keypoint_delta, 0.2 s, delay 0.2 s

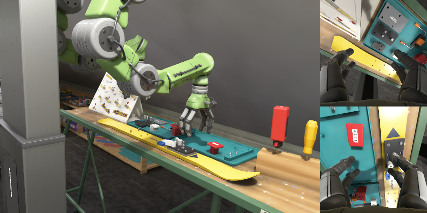R 150 306 1045, -2 100 3, -82 0 -57, 79, tips 18 -51 147, 18 44 147, -18 44 147, -18 -44 147. L -105 239 1378, 0 100 0, 94 0 -33, 94, tips 18 55 147, 18 -55 147, -18 -55 147, -18 55 147. Base. Camera 1249, 1 20 98, 100 -4 0

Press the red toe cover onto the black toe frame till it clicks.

R559500480490500476525501510t500515500i500489500m500489500r500511500 L500500500504500498496500501t500500500i500499500m500499500r500500500 B500500500
